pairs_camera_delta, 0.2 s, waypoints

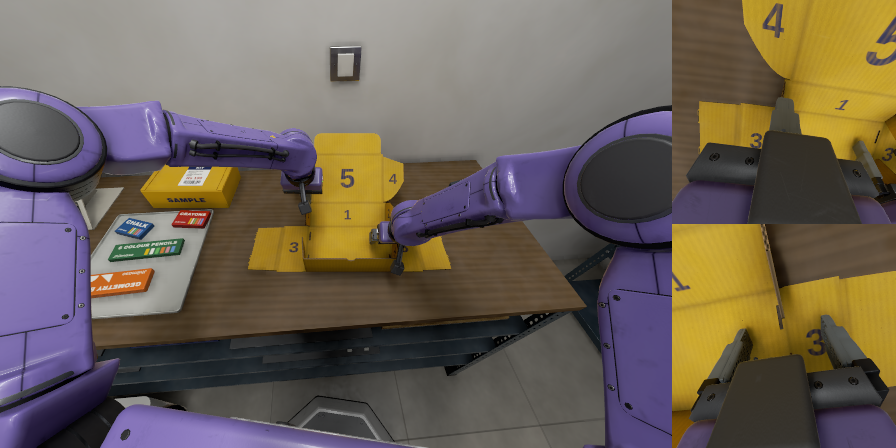R 152 42 703, 0 21 98, 100 0 1, 90. L -79 -71 692, 1 34 94, 100 2 -2, 0. Base. Head 7 49. Camera 579, 0 -65 -76

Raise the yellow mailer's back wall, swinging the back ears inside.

R: position x=+2 y=+2 z=+7 rotation rx=+0.5 ry=+0.9 rz=+0.6 grip=+1 | L: position x=+0 y=+28 z=-8 rotation rx=-0.9 ry=-0.1 rz=+0.1 | base forward=+0 left=+0 turn_left=+0.0
